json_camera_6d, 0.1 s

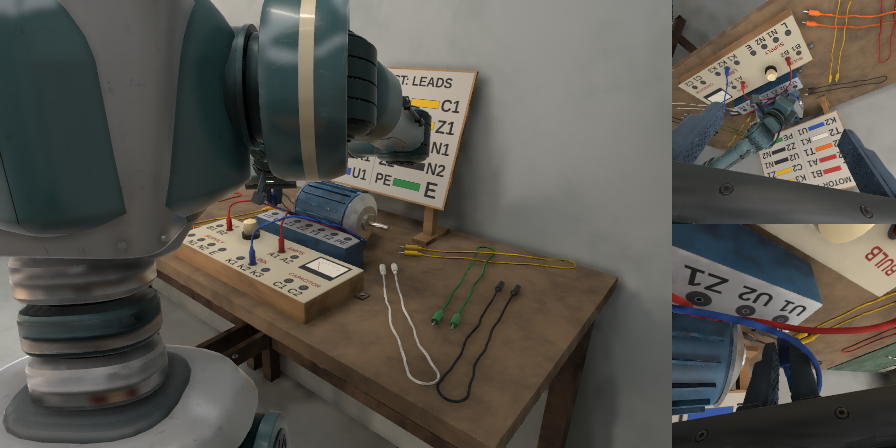R -144 -61 1110, -3 48 88, -100 3 -5, 11. L -402 -268 826, 43 68 59, -15 -59 79, 110. Base. Camera 456, 0 -93 -37
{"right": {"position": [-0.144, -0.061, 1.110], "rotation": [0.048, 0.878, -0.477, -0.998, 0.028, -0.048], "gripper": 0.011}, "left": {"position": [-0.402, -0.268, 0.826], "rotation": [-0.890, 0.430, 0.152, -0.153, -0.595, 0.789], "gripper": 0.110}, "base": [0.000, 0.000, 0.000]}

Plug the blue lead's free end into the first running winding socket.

{"right": {"position": [-0.144, -0.060, 1.110], "rotation": [0.049, 0.878, -0.476, -0.998, 0.029, -0.049], "gripper": 0.000}, "left": {"position": [-0.402, -0.269, 0.826], "rotation": [-0.890, 0.430, 0.152, -0.153, -0.595, 0.789], "gripper": 0.110}, "base": [0.000, 0.000, 0.000]}
